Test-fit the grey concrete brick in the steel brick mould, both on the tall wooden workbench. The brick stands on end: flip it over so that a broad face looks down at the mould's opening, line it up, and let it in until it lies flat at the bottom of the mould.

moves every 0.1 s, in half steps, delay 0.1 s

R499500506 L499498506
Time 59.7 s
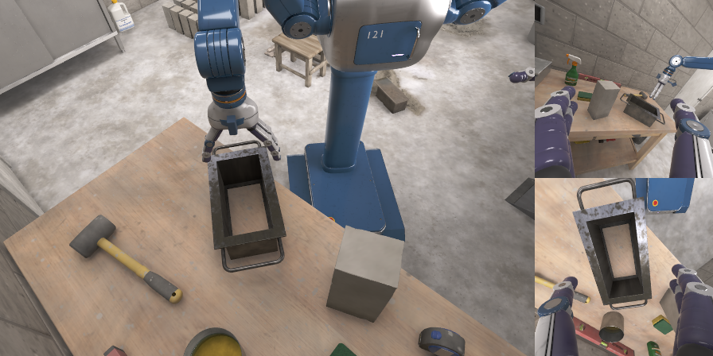C553 R472636369500600499600500505126t500425646i512574647m488574647e471553452 L602606357409507458459464584126t500575645i512426647m488426647e662557455

R497492507 L505492503
R497482507e520496452 L505482504e476494456
R499466506e520480452 L504468506e476476453
R499454506e520468452 L504454506e475464455
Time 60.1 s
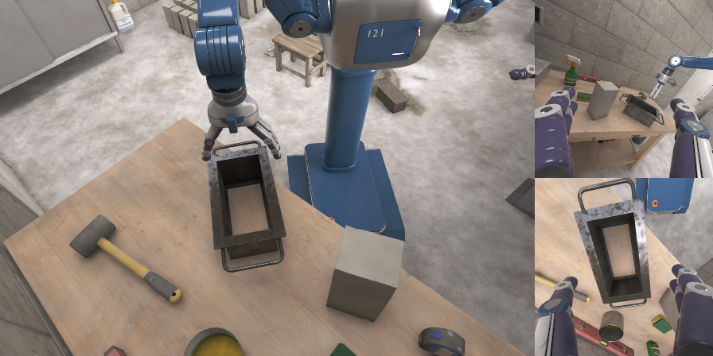C553 R471632369500600500600500504126t500425646i512574647m488574647e471550452 L602602357410507458458464584126t500575645i512426647m488426647e662553455

R498446508e523466456 L505444504e473462459
R497444507e523466456 L505442504e473462459
R497452507e522470453 L502452505e473464454
R497454505e521470450 L503456504e473466454
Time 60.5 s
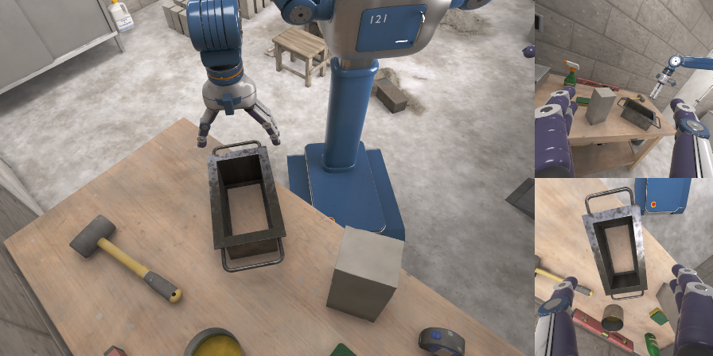C553 R471621369500600500600500504126t500425646i512574647m488574647e471540453 L602592357410507458458464584126t500575645i512426647m488426647e662544456

R497458505e521472450 L503458504e474468452
R497456505e521470450 L505456504e476466453
R498456508e521470450 L505456504e476466453
R498454508e521468450 L505454504e474466452
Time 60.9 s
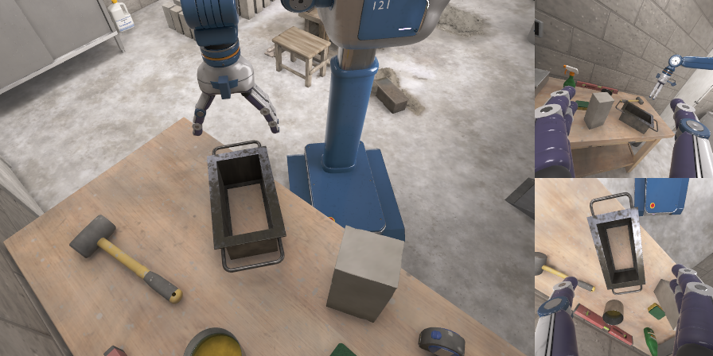C553 R471612369500600500600500504126t500425646i512574647m488574647e471531453 L602583357410507458458464584126t500575645i512426647m488426647e662535456

R498462508e519472449 L504462506e475468451
R497476507e518480447 L504474506e474476448
hold
hold
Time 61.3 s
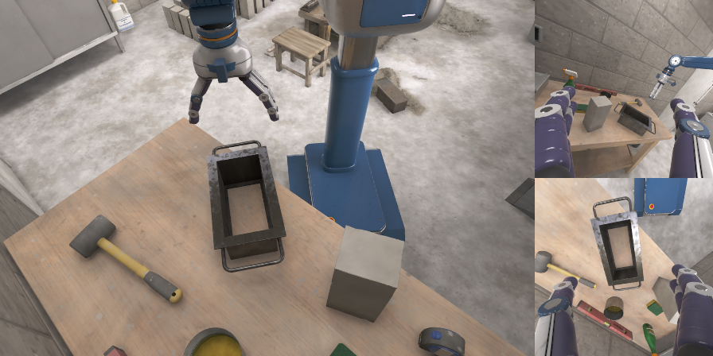C553 R471607369500600500600500504126t500425646i512574647m488574647e470525453 L602578357410507458458464584126t500575645i512426647m488426647e663528455

hold
hold
hold
R501510503494502504500
R506526496485504508500
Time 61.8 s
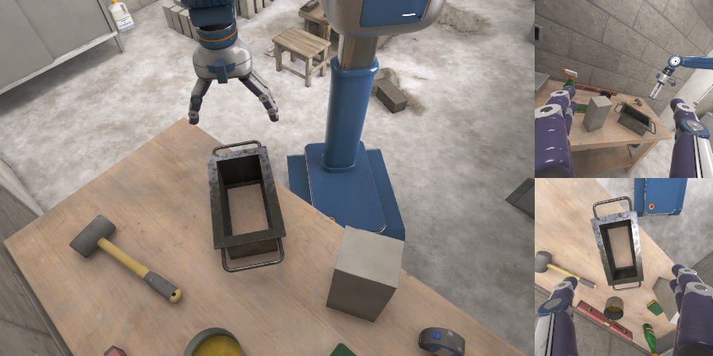C553 R471607369500600499600500504126t500425646i512574647m488574647e470525453 L602578357410507458458464584126t500575645i512426647m488426647e662529455

R511546490476506513500
R517556488468508516500
R518560489465506519500
R520558490464506516500
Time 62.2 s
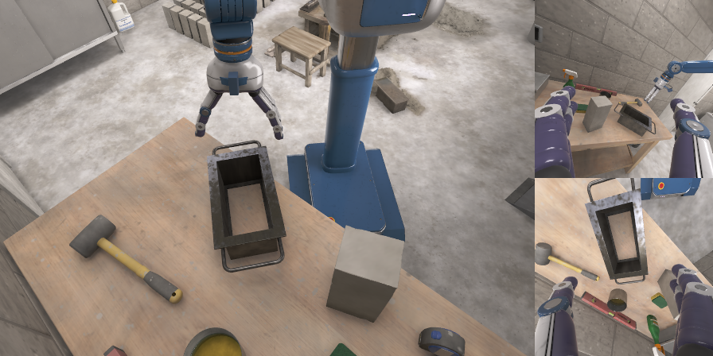C553 R474618365490598481599510499126t500425646i512574647m488574647e472524454 L602578357410507458458464584126t500575645i512426647m488426647e662529455

R520552490466504515500
R520546490470502512500
R523538489473502510500
R524534487476500509500
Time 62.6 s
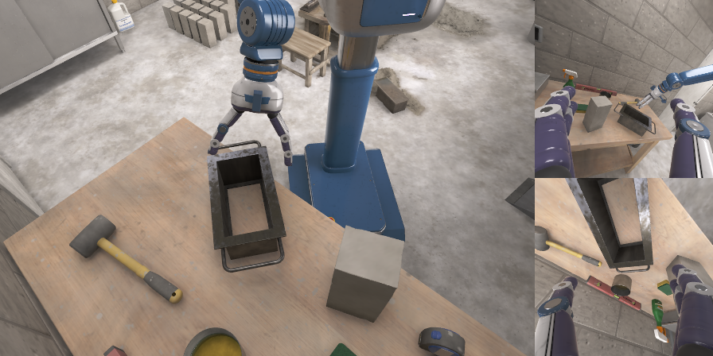C553 R479628360479589460598520493126t500425646i512574647m488574647e479523449 L602578357410507458458464584126t500575645i512426647m488426647e662529455

R524528487480500506500
R525526485480500504500
R525522485480500504500
R526522483482498505500
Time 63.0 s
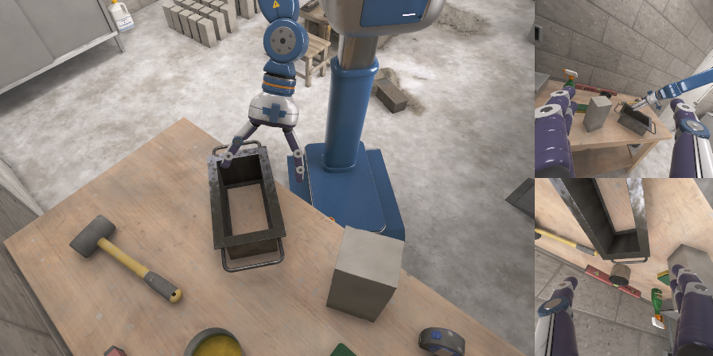C553 R484634355475582448597523490126t500425646i512574647m488574647e489523442 L602578357410507458458464584126t500575645i512426647m488426647e663529455

R528522482482498505500
R530522483480498504500
R534524483477498502500
R540526481475496502500
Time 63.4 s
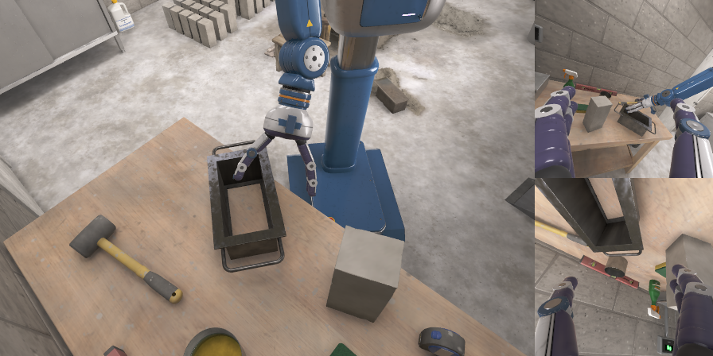C553 R491638350473573437596525488126t500425646i512574647m488574647e503526434 L602578357410507458458464584126t500575645i512426647m488426647e662529455

R550532479471494500500
R559538477468492498500
R566542478465490495500
R569542479461488493500
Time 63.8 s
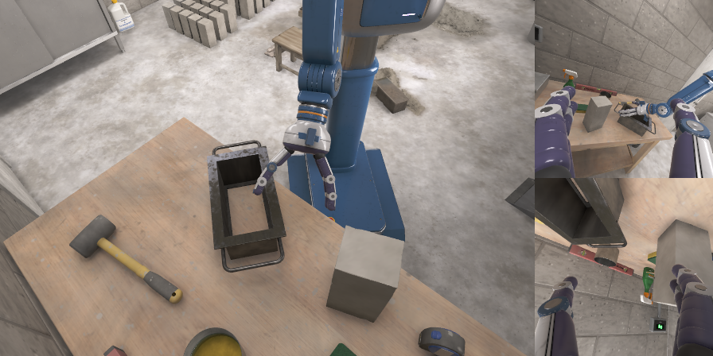C553 R501645345476559423597522488126t500425646i512574647m488574647e521537424 L602578357410507458458464584126t500575645i512426647m488426647e662529455

R568542481460488492500
R567542485460488490500
R567540485463486489500
R567538485463486489500
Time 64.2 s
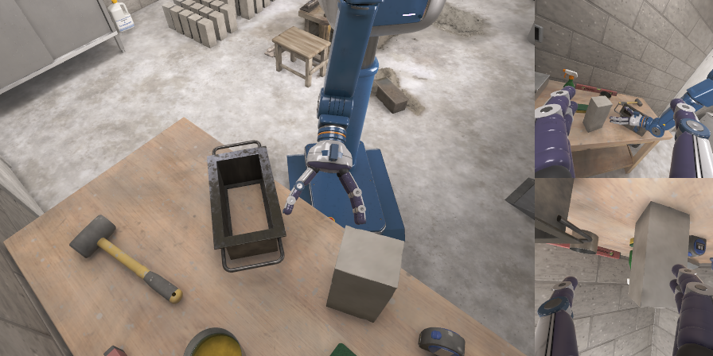C553 R516654340487537408599513491126t500425646i512574647m488574647e533555414 L603578357410507458458464584126t500575645i512426647m488426647e663529455

R567538485463486489500
R566536487463486489500
R560530490467488491500
R549522494473492492500
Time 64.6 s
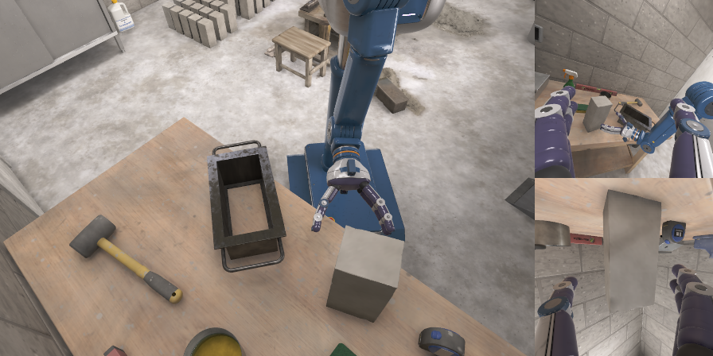C553 R530662336498513401600504499126t500425646i512574647m488574647e537575409 L602578357410507458458464584126t500575645i512426647m488426647e663529455

R536514499481494493500
R523508502486494496500
R512502503
hold
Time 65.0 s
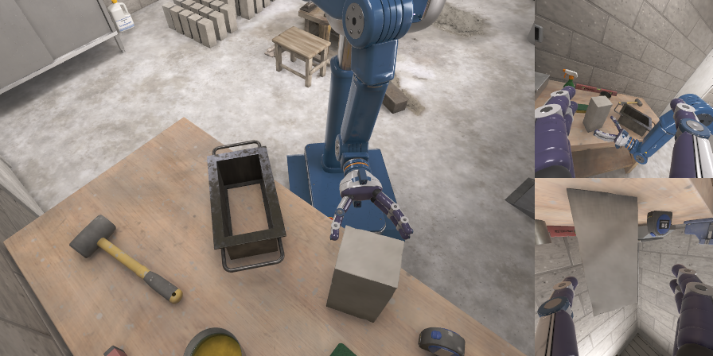C553 R537665335503500400600501503126t500425646i512574647m488574647e537583408 L603578357410507458458464584126t500575645i512426647m488426647e663529455

hold
hold
R503498504
R500500500501502498500
R491504476501516498500
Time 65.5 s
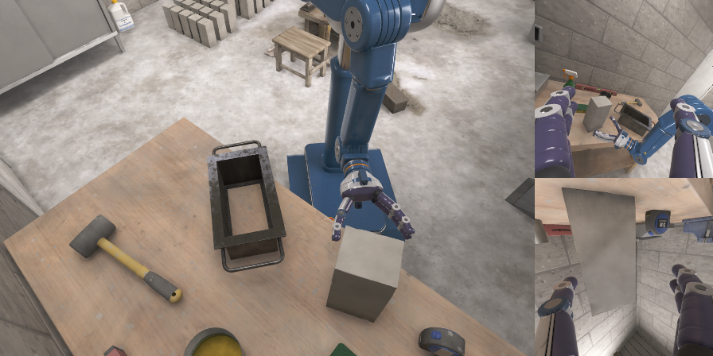C553 R537665335503500400600500503126t500425646i512574647m488574647e537583408 L602578357410507458458464584126t500575645i512426647m488426647e662529455

R483510452500530500500
R479514442500536500500
R478514443500538500500
R480508449500536500500
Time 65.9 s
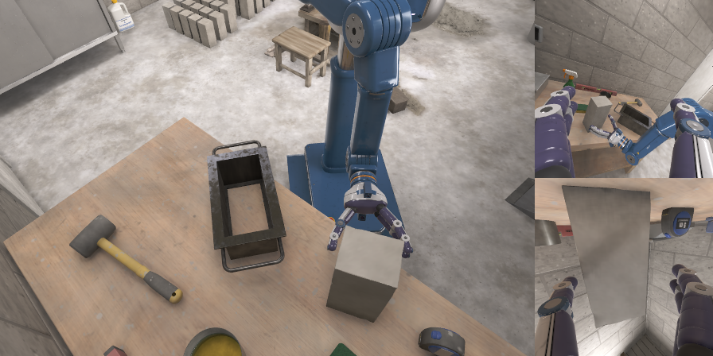C553 R533667325483499402598500483126t500425646i512574647m488574647e538590408 L602578357410507458458464584126t500575645i512426647m488426647e663529455

R485502457501530498500t500505500i500494500m500494500
R487498467503522499500t500512500i500488500m500488500
R488498479503514499500i500489500m500489500
R493496490t500510499i500489499m500489499
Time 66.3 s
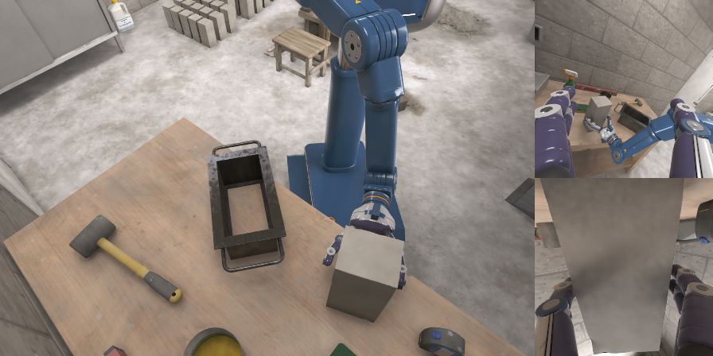C553 R530668315464500407593500464115t500433646i512565647m488565647e538595408 L602578357410507458458464584126t500575645i512426647m488426647e663529455

Rt500507500i500489500m500489500
Rt500506500i500490500m500490500
Rt500498501i500499500m500499500
Rt500505502i500493501m500493501
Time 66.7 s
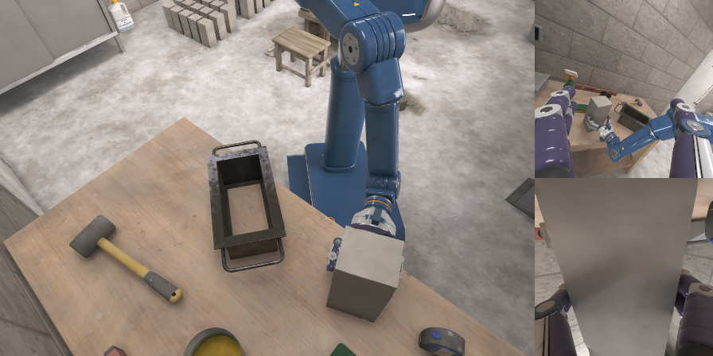C553 R529668314463500407593500463100t500440645i512557647m488557647e538595408 L603578357410507458458464584126t500575645i512426647m488426647e663529455

Rt500516503i500486501m500486501
Rt500525502i500480501m500480501
hold
Rt500525500i500476500m500476500
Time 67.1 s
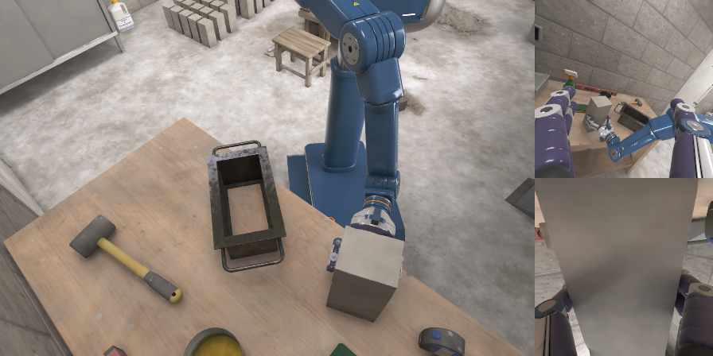C553 R529668314463500407593500463098t500442647i512557647m488557647e538595408 L602578357410507458458464584126t500575645i512426647m488426647e663529455

hold
Ri500475500m500475500
hold
R499496506
R489496508
R474496512500498500500
R456496515500490500500
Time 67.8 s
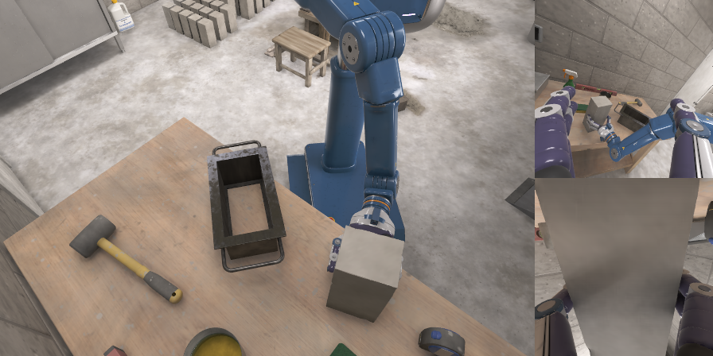C553 R529668314464500407593500464097t500443646i512558647m488557647e537594407 L603578357410507458459464584126t500575645i512426647m488426647e663529455

R441496517498484499500t500521500i500472500m500472500
R432496519498482499500t500521500i500473500m500473500
R431496516500482500500
R440498514500486500500
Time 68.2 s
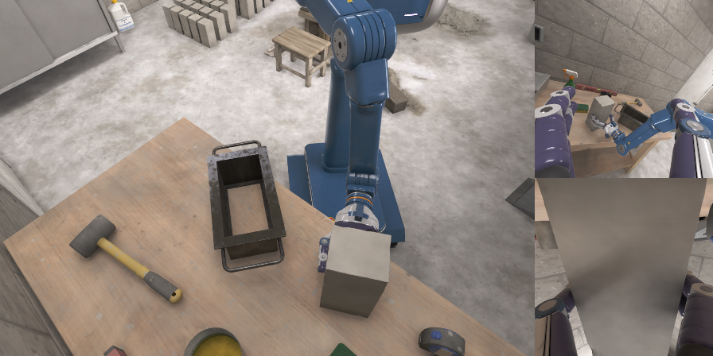C553 R521668317477500403597500477097t500446647i512560646m488560646e527590404 L603578357409506458459464584126t500575645i512426647m488426647e663529455

R456496510500490500500
R477498507
R489500504500500500500
L496496505
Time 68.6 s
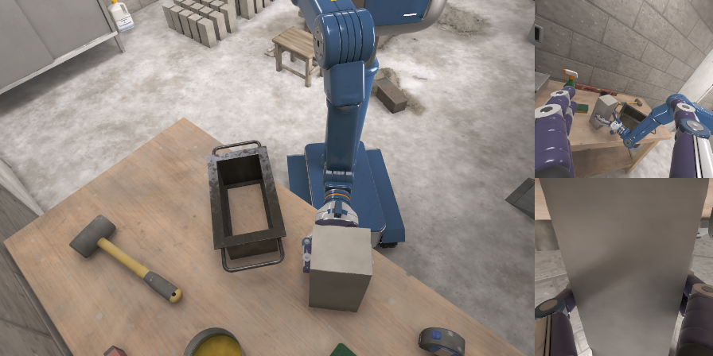C553 R516668318484500401599500484097t500446647i512560645m488560646e522590403 L603578357409506458459464584126t500575645i512426647m488426647e663529455

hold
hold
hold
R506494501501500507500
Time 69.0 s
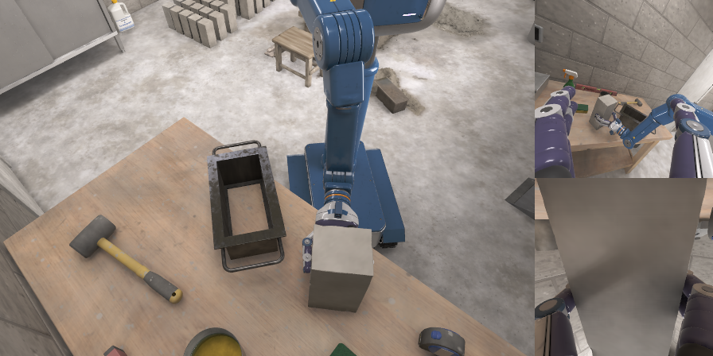C553 R516668317484500401599500484097t500446647i512560645m488560646e522590403 L603578357410507458459464584126t500575645i512426647m488426647e662529455

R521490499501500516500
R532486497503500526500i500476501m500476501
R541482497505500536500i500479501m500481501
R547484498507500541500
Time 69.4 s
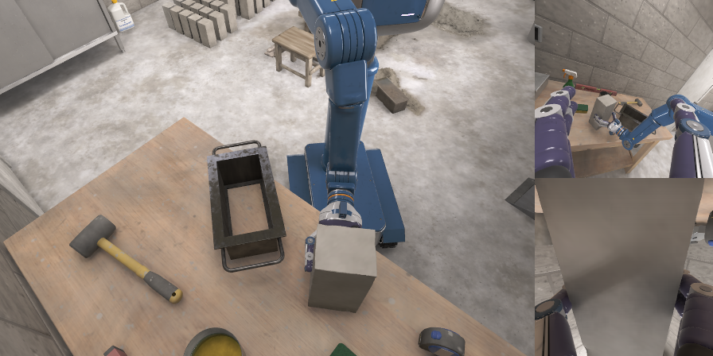C553 R519667317484500401598512484098t500440646i512555646m488554647e526589404 L601578357410507458458464584126t500575645i512426647m488426647e662529455

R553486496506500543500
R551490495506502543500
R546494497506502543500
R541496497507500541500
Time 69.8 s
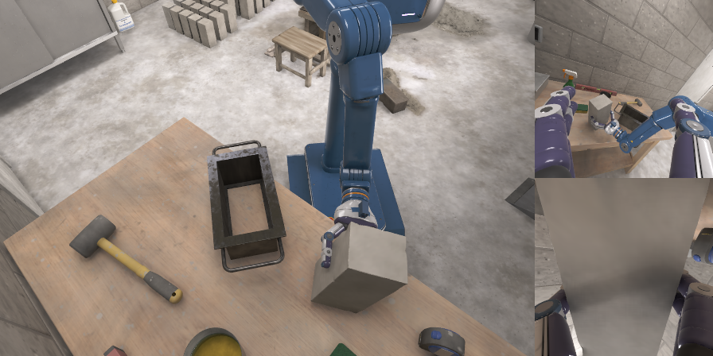C553 R528665316484499401590540485098t500439645i512555647m488553647e532588406 L602578357410507458458464584126t500575645i512426647m488426647e662529455

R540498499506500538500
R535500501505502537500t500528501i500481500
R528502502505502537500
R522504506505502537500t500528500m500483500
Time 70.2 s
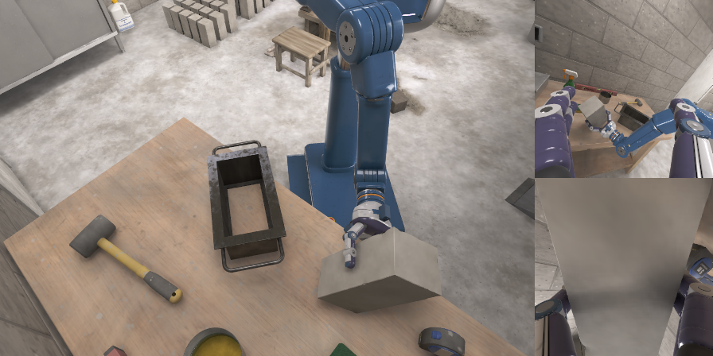C553 R536665314485499401575565488098t500441646i512557646m488555647e537590407 L603578357410507458458464584126t500575645i512426647m488426647e662529455

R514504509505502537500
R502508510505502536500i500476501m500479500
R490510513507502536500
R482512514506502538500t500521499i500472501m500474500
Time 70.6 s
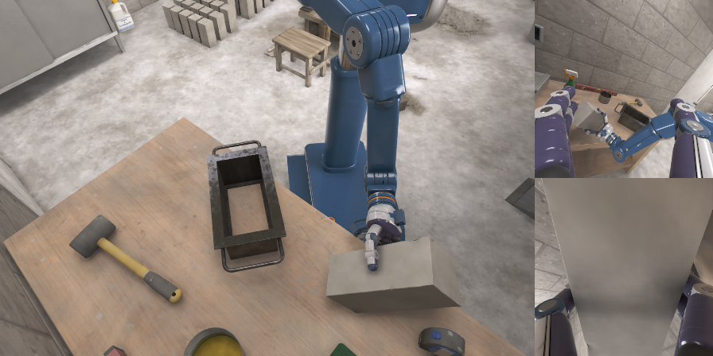C553 R541667313485499401556583491098t500445647i512561645m488559646e538593408 L604578357409506458459464584126t500575645i512426647m488426647e662529455

R484510510504500539500
R496500503498502537500
R501490503496502533500
R502478505490502526500
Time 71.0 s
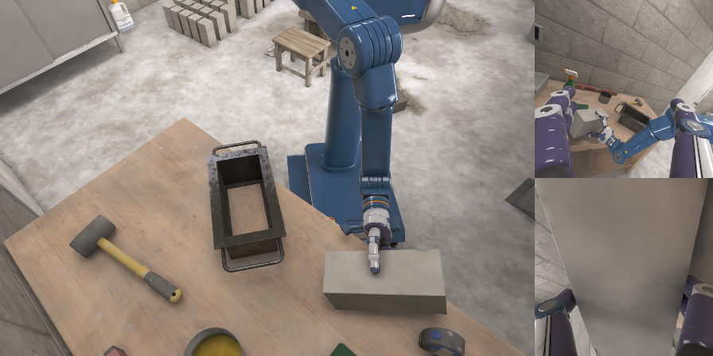C553 R539673314485500401528596495097t500448647i512562645m488562645e536598407 L602578356410507458458464583126t500575645i512426647m488426647e662529455

R498462508485504517500
R497452507484504515500t500516500
R500444504485502513500i500468502
R505436504490500511500
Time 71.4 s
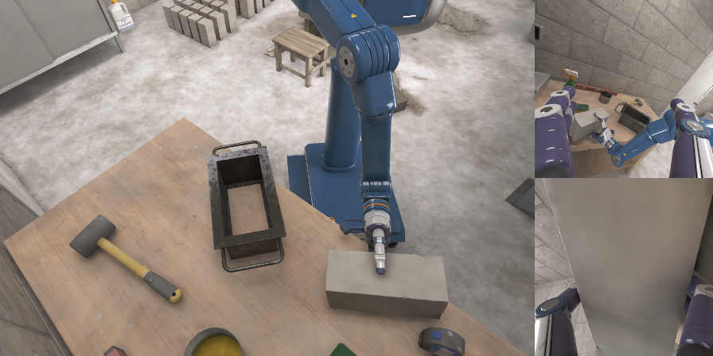C553 R539672314484493402512599491097t500452647i512566644m488567644e536600408 L602578356410507458458464583126t500575645i512426647m488426647e662529455

R506430507493498510500t500514499
R504450511
R502458510
R499482511
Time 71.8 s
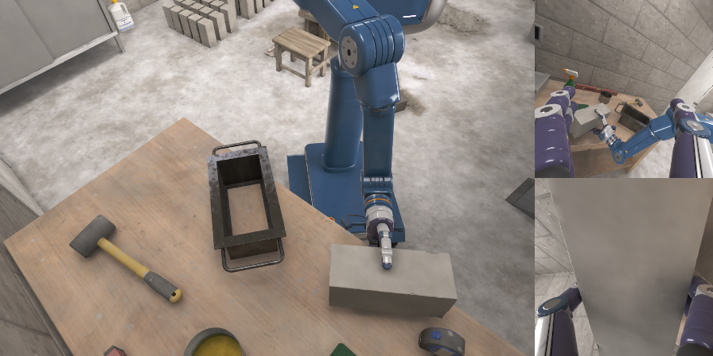C553 R539665314485491402506599490097t500453647i512567644m488567643e537595407 L603578356409507458459464584126t500575645i512426647m488426647e662529455

hold
hold
R496464509494504499500
R487454509494508499500
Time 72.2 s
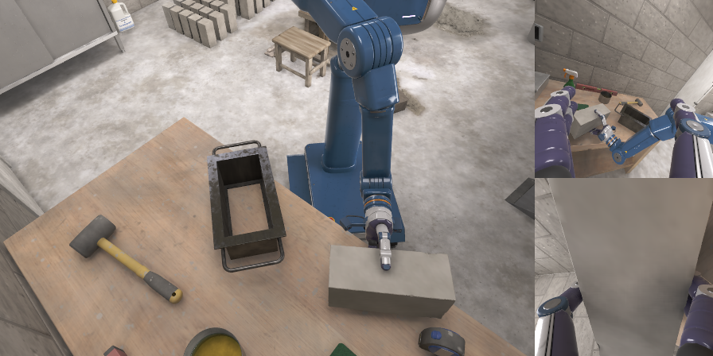C553 R539666313485491402506599490097t500453647i512567643m488568643e537595407 L602578355410507458458464583126t500575645i512426647m488426647e662529455

R475442506492512498500
R467426504489516499500
R457416502489522499500
R451414501491528500500
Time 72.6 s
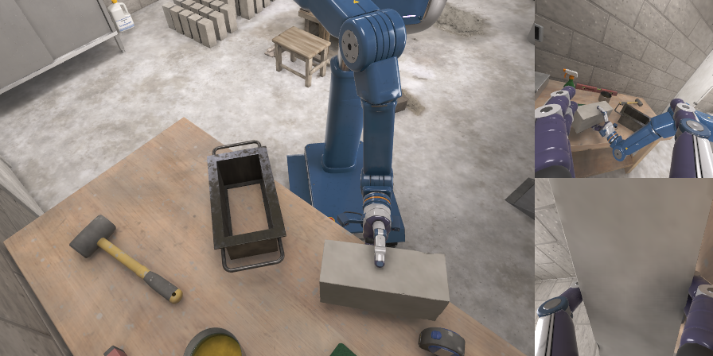C553 R533659313476489404505599487097t500453647i512567643m488568643e537589407 L602578356410507458458464583126t500575645i512426647m488426647e662529455

R448420502493532501500
R448420502493534501500
R453428507494534499500
R455436512494536499500
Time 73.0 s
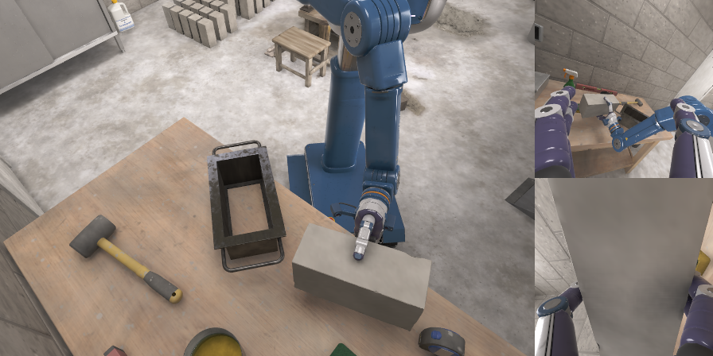C553 R521648311455488412500599486097t500453647i512567643m488568643e537582408 L602578356410507458458464583126t500575645i512426647m488426647e662529455

R456446519495536497500
R460452523495536497500
R463458531496536498500
R467462538497536496500
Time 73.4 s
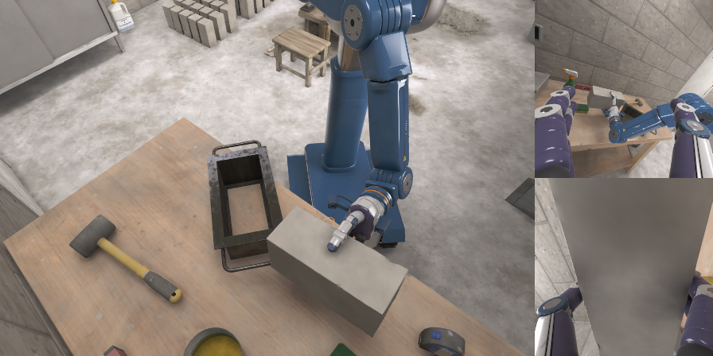C553 R511642313433489426498599486097t500453647i512567643m488568643e537581408 L602578356410507458458464583126t500575645i512426647m488426647e662529455

R469464543497534496500
R474466545497534496500
R476470551497534496500
R478472552498534495500
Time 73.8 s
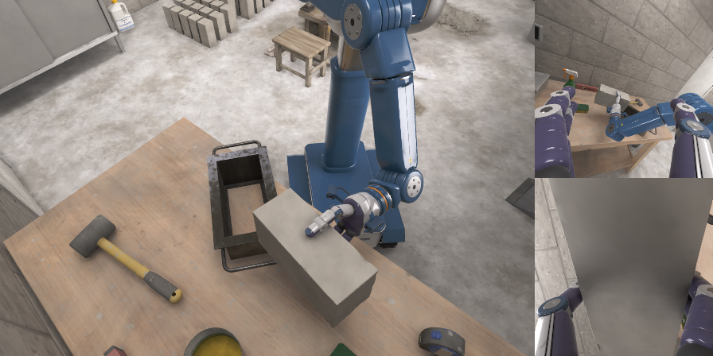C553 R503640320416492446498599489097t500453647i512567643m488568643e537581408 L602578356410507458458464583126t500575645i512426647m488426647e662529455

R482472553500534496500
R485470555500534496500
R491470558500534496500
R494468559498534495500
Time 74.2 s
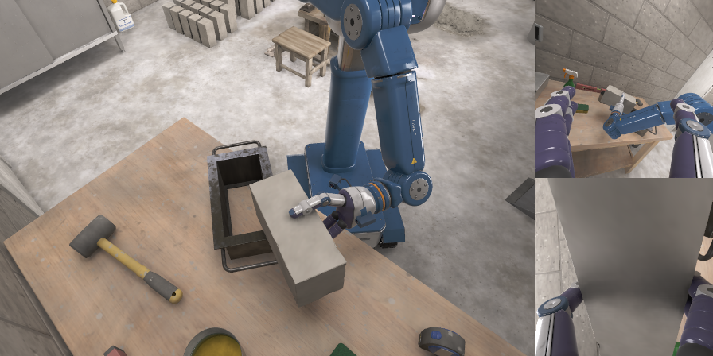C553 R498640329405497468500600492097t500453647i512568643m488568643e537581408 L602578356410507458458464583126t500575645i512426647m488426647e662529455

R497468563500534496500
R500470566502532496500
R503474570503532495500
R504480572503532495500
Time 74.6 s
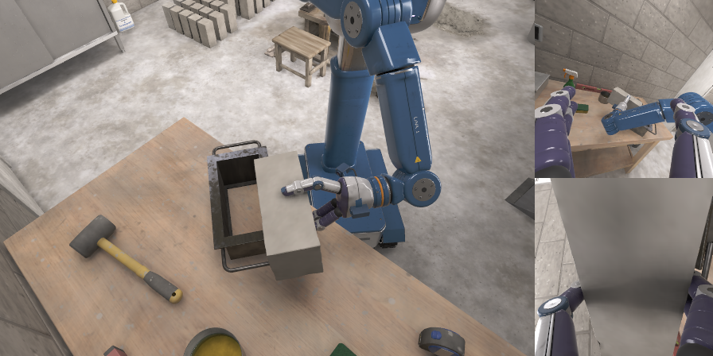C553 R496638340400503492504600494097t500454647i512568643m488568643e537579408 L602578356410507458458464583126t500575645i512426647m488426647e662529455

R502490572504530497500
R499498568504528497500
R499500559504524497500
R500498553503520499500
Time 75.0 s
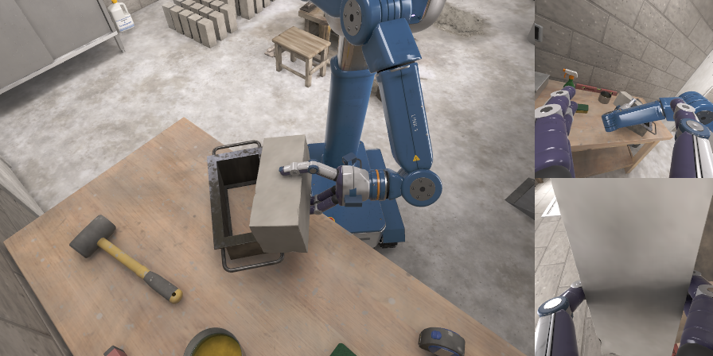C553 R496640351401509514509600496098t500454647i512569643m488569643e536580408 L602578356410507458458464584126t500575645i512426647m488426647e662529455

R499496544504514502500
R500494538503508504500
hold
R503484521500500504500
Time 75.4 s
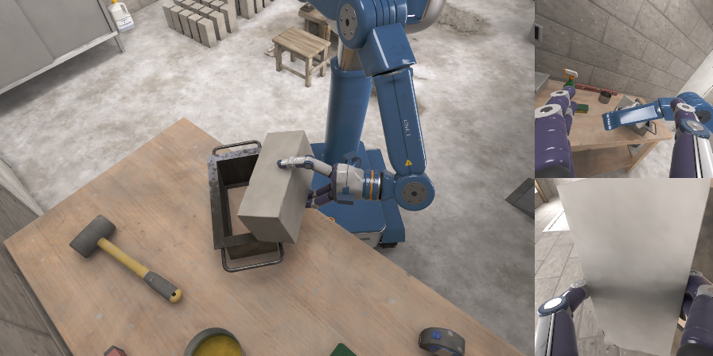C553 R495642357404511524510599497099t500455647i512570643m488571643e535581407 L602578356410507458458464583126t500575645i512426647m488426647e662529455

hold
hold
R503482517501500507500
hold
